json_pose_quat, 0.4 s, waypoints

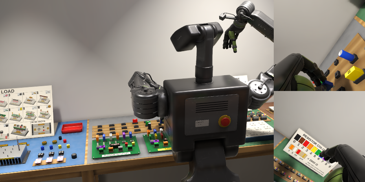R 424 -284 470, 0 0 -100, 100 0 0, 96, tips 15 -12 123, 21 106 124, 4 106 125, -13 107 122, -28 104 102. L 536 46 60, 32 49 -81, -91 -8 -40, 2, tips 14 -40 124, 24 -57 126, 6 -56 125, -10 -43 56, -22 -42 51. Base. Camera -997 371 753, 94 -11 -31, -13 -99 -5
{"right": {"position": [0.424, -0.284, 0.470], "rotation": [0.002, -0.706, -0.708, -0.001], "gripper": 0.096, "thumb": [0.015, -0.012, 0.123], "index": [0.021, 0.106, 0.124], "middle": [0.004, 0.106, 0.125], "ring": [-0.013, 0.107, 0.122], "little": [-0.028, 0.104, 0.102]}, "left": {"position": [0.536, 0.046, 0.060], "rotation": [0.303, -0.733, 0.608, 0.034], "gripper": 0.002, "thumb": [0.014, -0.040, 0.124], "index": [0.024, -0.057, 0.126], "middle": [0.006, -0.056, 0.125], "ring": [-0.010, -0.043, 0.056], "little": [-0.022, -0.042, 0.051]}, "base": [0.000, 0.000, 0.000]}

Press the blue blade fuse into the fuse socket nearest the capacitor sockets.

{"right": {"position": [0.424, -0.285, 0.469], "rotation": [0.002, -0.706, -0.708, 0.000]}, "left": {"position": [0.536, 0.046, 0.056], "rotation": [0.306, -0.733, 0.607, 0.029], "gripper": 0.000, "thumb": [0.019, -0.061, 0.115], "index": [0.021, -0.042, 0.119], "middle": [0.006, -0.046, 0.120]}}
